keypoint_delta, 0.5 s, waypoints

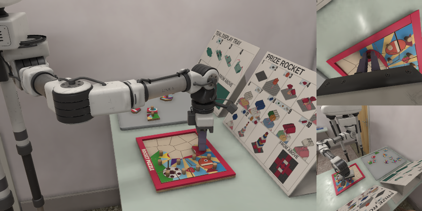R 124 494 804, 1 100 0, -1 0 -100, 11. Base. Camera 526, -1 41 91, 100 2 0

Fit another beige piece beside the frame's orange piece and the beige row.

R501491500498500513498500487 B500500500
